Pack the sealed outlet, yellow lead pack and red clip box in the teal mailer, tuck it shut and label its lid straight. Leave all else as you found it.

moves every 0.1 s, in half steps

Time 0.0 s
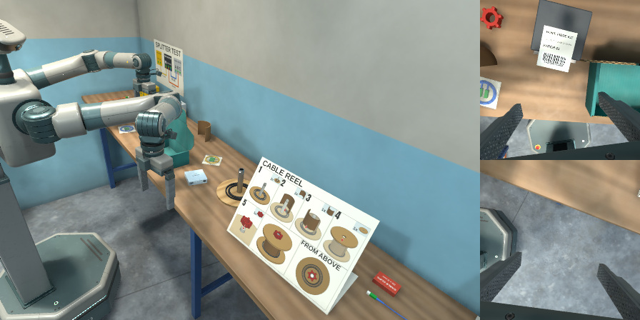C530 R444650443500600500578500437128e436597526 L390643604500600500578500437128e313588639

R497498500 L497498500
hold
R498496499500498500500
R502494497498496499500
R505490496497492498500
R509488494494490498500
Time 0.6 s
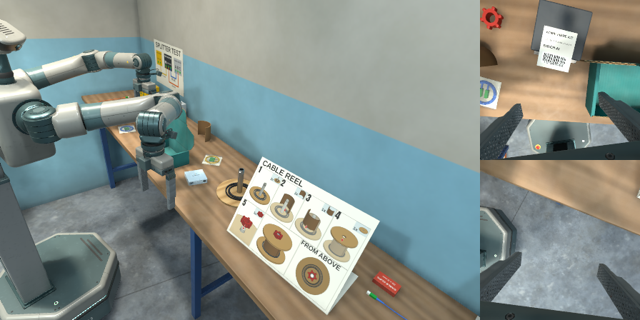C530 R444650443500600499579500438128e436597526 L390643604500600500578500437128e313588639

R515486493492486497500e496510512
R519482491491482499500e498514510
R523478492490478498500e498518510
R529474491488474496500e498520510
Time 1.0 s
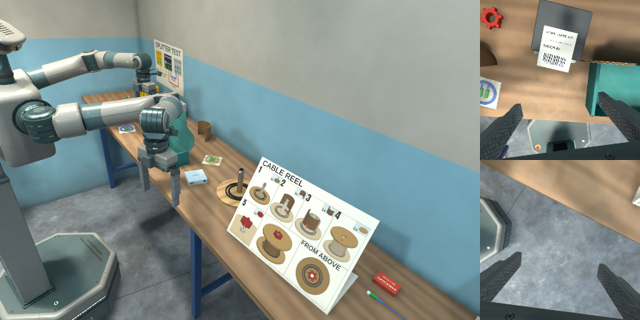C530 R448647442501600495584496446128e436598527 L390643605500600500578500437128e313588639

R531472490485470497500e496520512
R536468491484468499500e495516514
R542466493482464497500e495520514
R545462495480460498500e494522515
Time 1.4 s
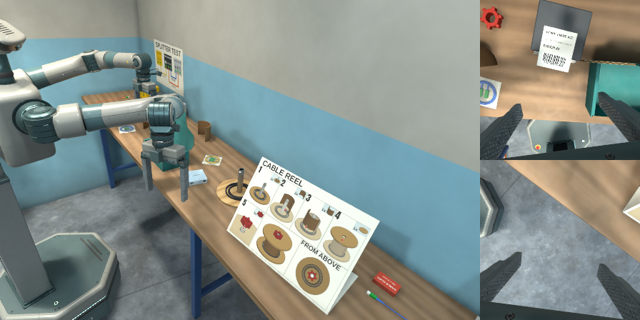C530 R453643440504599487592491462128e435600528 L390643604500600500578500437128e313588639

R551458497478456499500e492524521
R553454501476452500500e492522519
R558450504474448502500e492524519
R562448509472446502500e492528519
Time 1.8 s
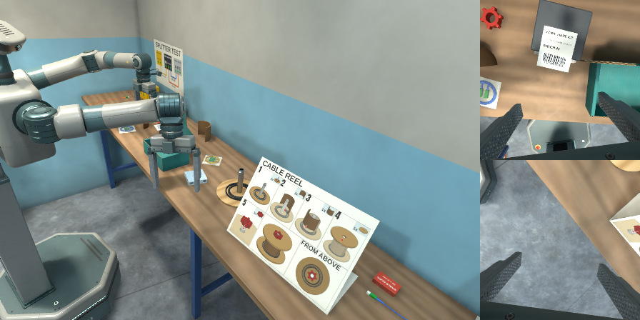C530 R462636441509597476599488488128e434604531 L390643605500600500578500437128e313588639

R566446514469442505500e492532519
R571444521468440507500e489534522
R574444527466436510500e488534524
R577442537463434511500e487538522
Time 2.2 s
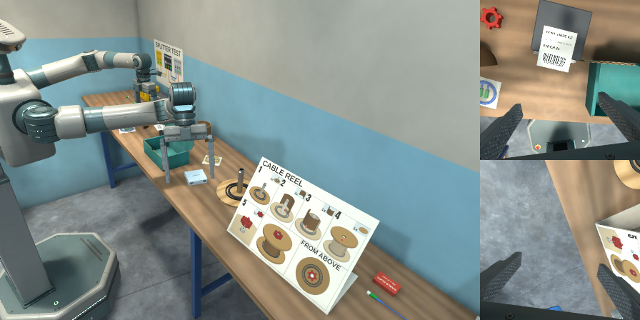C530 R474628443515592464597493522128e433608534 L390643604500600500578500437128e313588639

R580442546461430514500e487540525
R582442557460428516500e484540526
R584446569457424519500e483542527
R586446580455424522500e483542525
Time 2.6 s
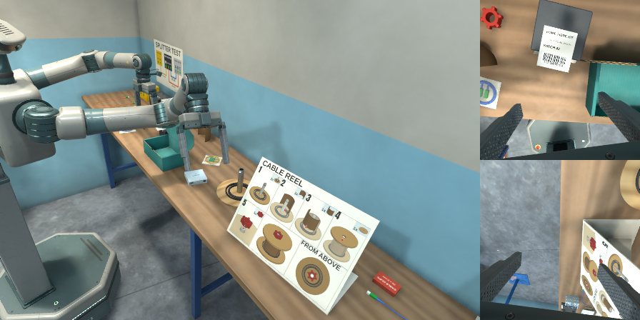C530 R487619452524584452581510557128e430614538 L390643605500600500578500437128e313588639

R585450591452422527500e481548523
R584456603449420530500e479552522
R582466616445418533500e479554522
R580474627443418536500e477556523
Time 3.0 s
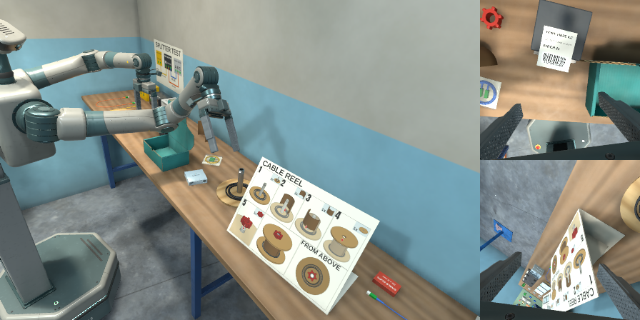C530 R501612468534574442547540579128e428621541 L390643604500600500578500437128e313588639

R578484640441416539500e473556525
R573494654439416542500e473552525
R568504665433416546500e472554522
R561512677428414547500e471558521
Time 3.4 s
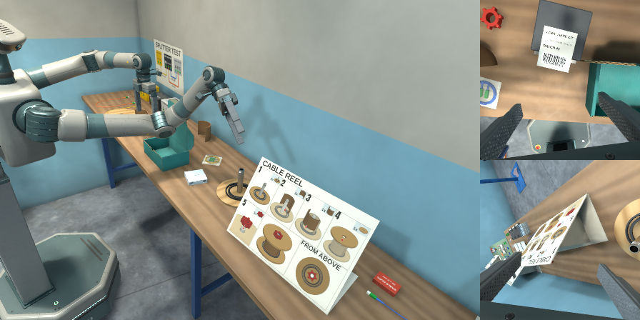C530 R513611491547563437498571570128e423629545 L390643605500600500578500437128e313588639

R554522692422414548500e469564517
R543528696419418546500e469564513
R533526689423428536500e474560506
R523514670431440522500e482552497
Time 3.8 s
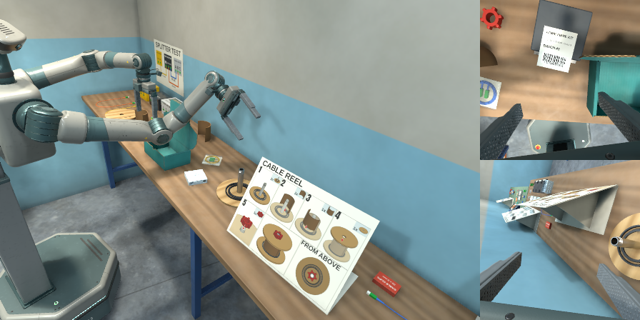C530 R521614522561548437455586523128e419639547 L390643605500600500578500437128e313588639

R513494641444454507500e492544487
R506472617457466492500e503532478
R500452598470476477500e512522472 L497498498
R495438584480482466500e519514467
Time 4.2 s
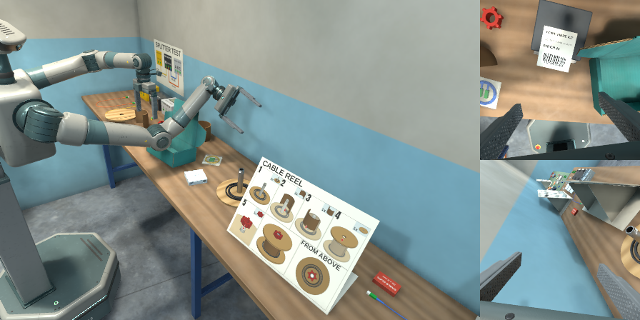C530 R522612543574531440454588488128e418645544 L390643604500600500578500437128e313588639

R489434578487484459500e522512462
R485438577491484457500e527508455
R481446579494482457500e525508454
R477458582494480459500e525508454
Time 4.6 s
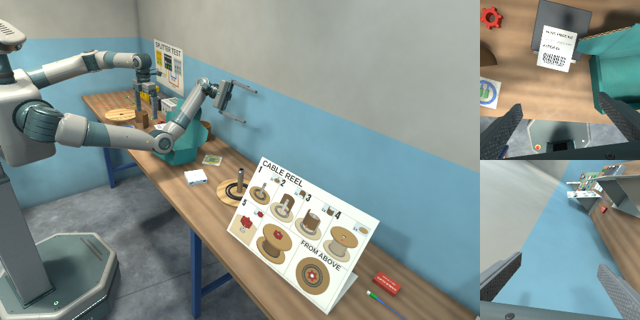C530 R521603556583509446476595479128e422647538 L390643604500600500578500437128e313588639

R475476585493478461500e523510453
R474494586491476464500e523510450
R474514586491474467500e522510447
R472530585489472470500e522510447
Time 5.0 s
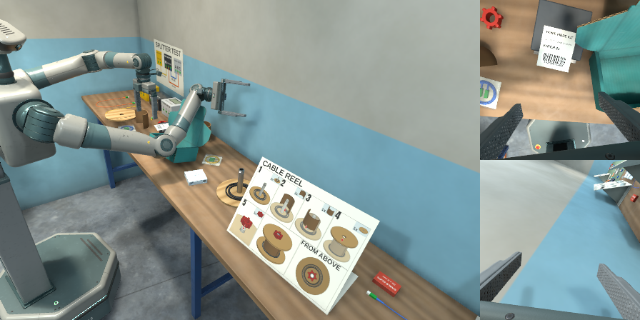C530 R517602570589490456498596473128e426649530 L390643604500600500578500437128e313588639

R473546581490470473500e523508443
R476558573488466472500e523512436
R484558562487460466500e529510417
R496540548489448456500e533508394
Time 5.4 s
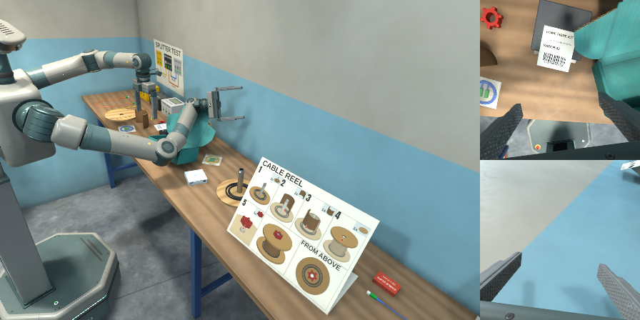C530 R513610582592473474518593468128e430650520 L390643604500600500578500437128e313588639

R503506534491436447500e538500373
R500476527489424443500e537496353
R488452524485418445500e535486349
R474444523479418453500e529478354
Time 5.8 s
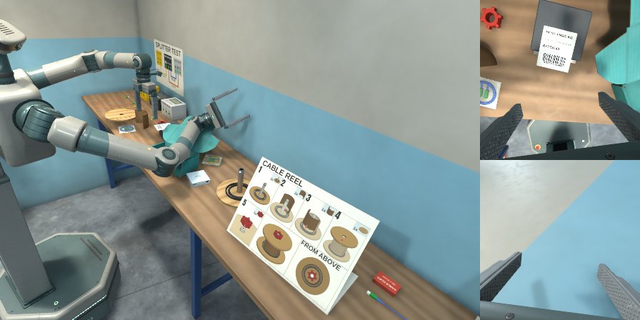C530 R514609587584446507554581477128e436650500 L390643604500600500578500437128e313588639

R460450526472420460500e522470361
R452460530466422469500e516462369
R450470533458430476500e513452384
R453488533454438482500e508452398
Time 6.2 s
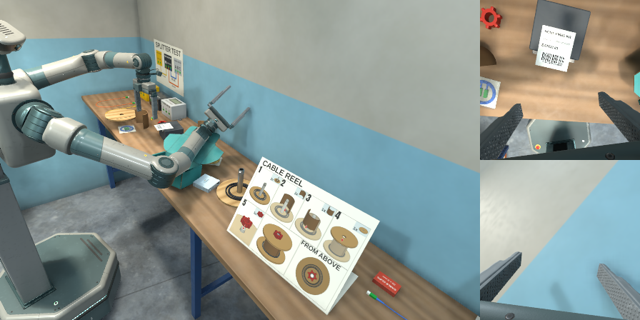C530 R508604590563438547573567490128e439645477 L390643604500600500578500437128e313588639

R463510525448448488500e504454410
R478526514444460493500e502454421
R494532505441472497500e501454432
R507530497441482500500e502454448
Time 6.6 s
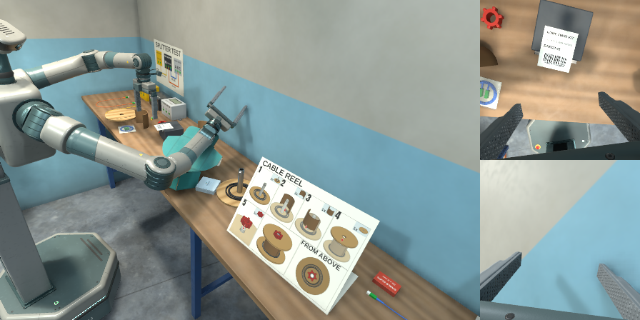C530 R504607594545454577579561490128e440638464 L390643605500600500578500437128e313588639

R520520492442488499500e503456461
R530510489444494500500e506454475
R538502485447498499500e505458486
R545492478450502499500e506462495
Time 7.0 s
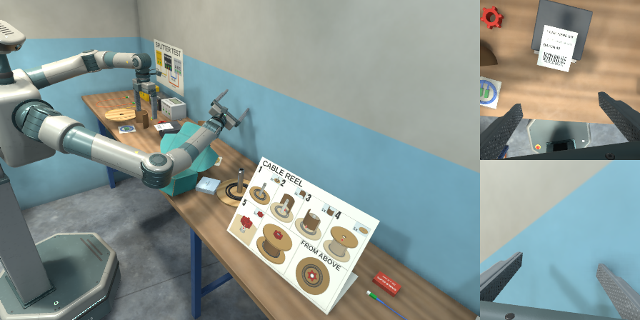C530 R507611594540481590579556477125e440631458 L389643604500600500578500437128e313588639

R553482469453504494500e508464503
R556474461457506492500e509466509
R555466456459506488500e508468510
R555458446462504488500
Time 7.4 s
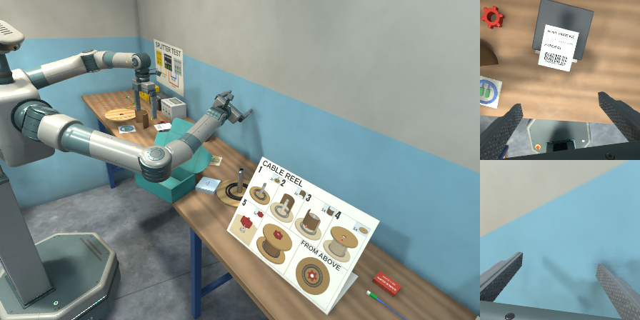C530 R511610590539506592578550464125e441625457 L389643605500600500578500437128e313588639

R546460445463500486500
R533462443465498488500
R520468441464494489500e506468509
R504482446461492492500e505476513
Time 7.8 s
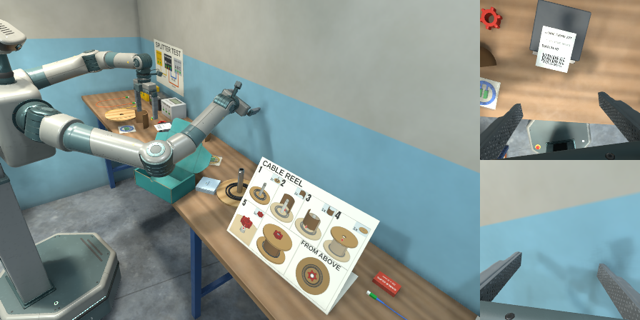C530 R519606580538523589580539455128e442618458 L391643604499600500578501437128e314588639

R492494448459490496500e507474517
R491506450458486497500
R491524454455482498500
R492546460451478497500
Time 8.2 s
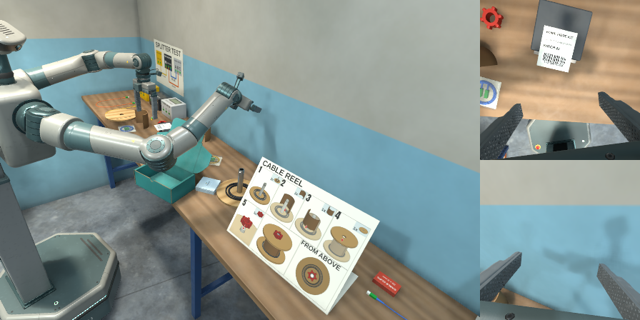C530 R518607573533542584584527454128e443614460 L390643604500600500578500437128e313588639

R490570469446474494500
R491588479442468491500e512472560
R489598488442464491500e511474568
R489598492445462491500e512474574
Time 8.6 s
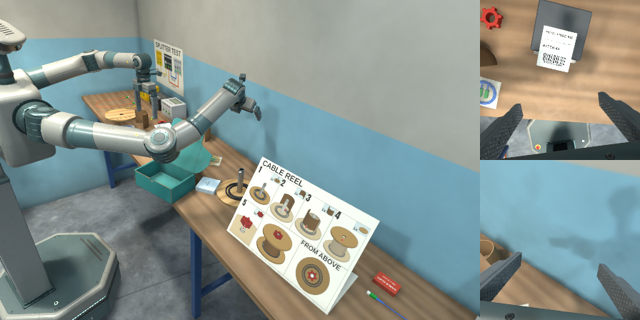C530 R517620569522565573592510463128e444610467 L390643604500600500578500437128e313588639

R489596492448462490500e508476576 Le505502496
R490590490451462490500e506478575
R488582489452464491500e503478573
R490570486455464491500e503476576
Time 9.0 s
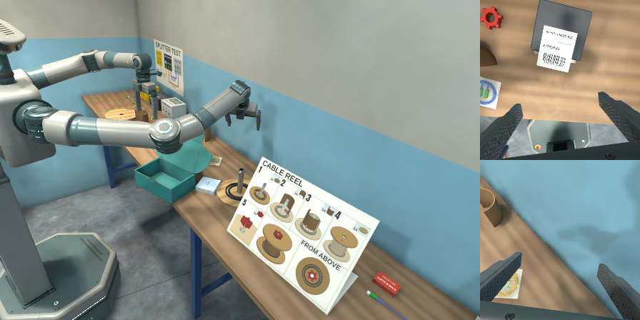C530 R516635568512582556598497482128e445607478 L390643604500600500578500437128e313588639

R490558483459466493500e500476573
R491550479461466492500e501476569
R490540476463468494500e499478568
R490530473466468496500e495476563
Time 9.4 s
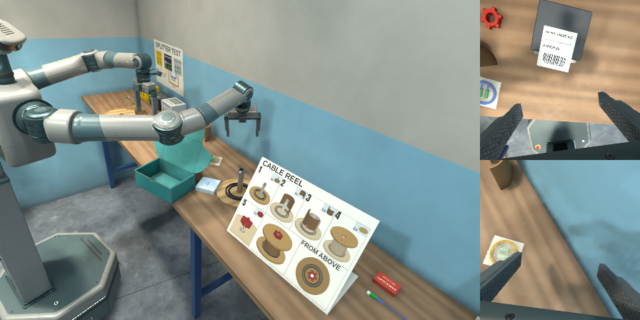C530 R515644565507592539600491502128e445603487 L390643604500600500578500437128e313587639

R490524473468470497500e494474561
R491516471470472498500
R491510471472474498500
R491504471474476499500
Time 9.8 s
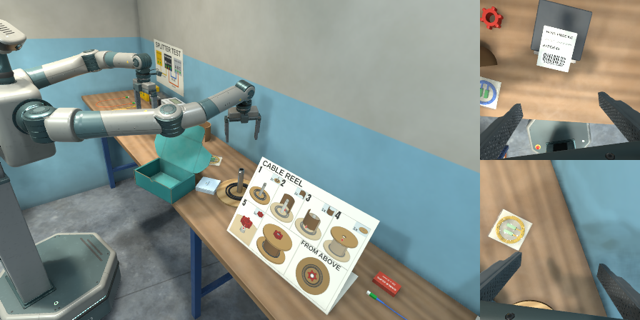C530 R514648561503597524598492520128e444599494 L390643604500600500578500437128e313587639

R492500470477478498500
R491496471478480499500
R491492474481482499500
R492490477483484500500
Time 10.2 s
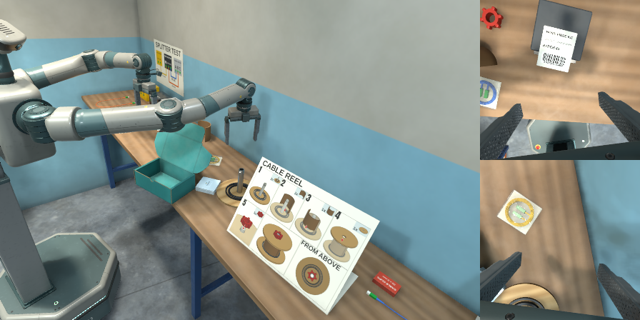C530 R514648556501599513595495532128e444597499 L390643604500600500578500437128e313587639

R491490479484486501500e488480541
R491490479486488500500
R491488481487488501500
R493488483490490500500
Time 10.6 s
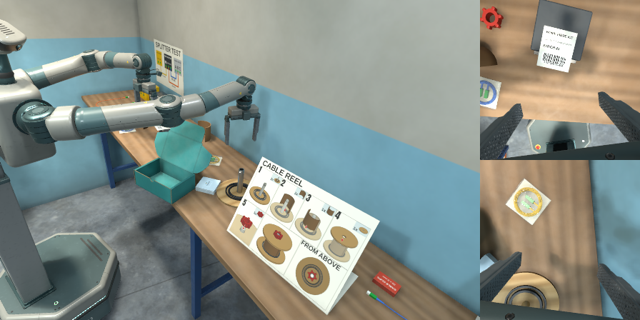C530 R513647553500600505592498540128e443594503 L390643604500600500578500437128e313587639

R493490485492492501500
R492490490493494500500
R493492493
hold
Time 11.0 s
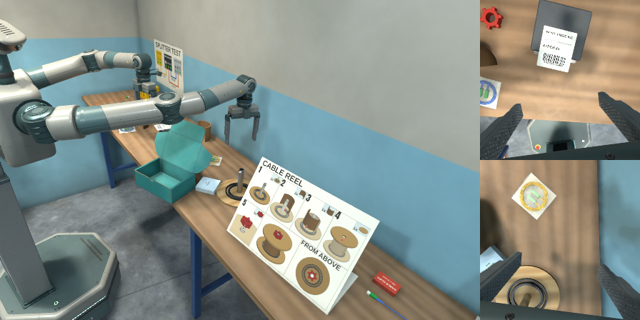C530 R513646551500600501590500543128e442593505 L390643604500600500578500437128e313587639

R493496495
hold
hold
hold
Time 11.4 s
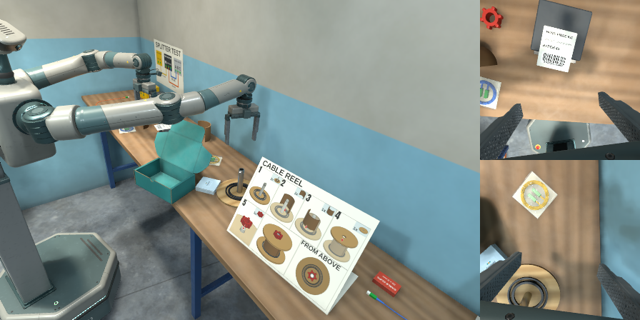C530 R513646551500600500590500543128e442593505 L390643604500600500578500437128e313587639

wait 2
R491496499
R490496498
R488494496
R490496498
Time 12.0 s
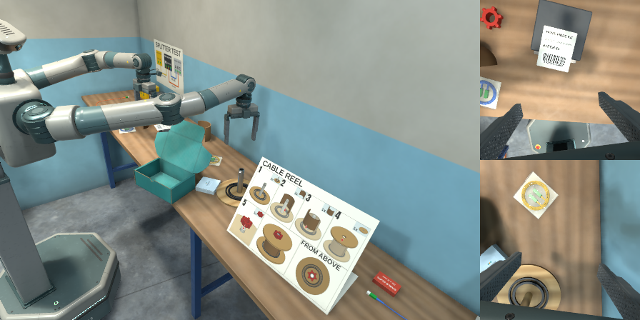C530 R512646551500600500590500543128e442593504 L390643604500600500578500437128e313587639

hold
hold
hold
R476488476493490507460 L469492513503484500500
R456478452488480514460 L441488525504468501500
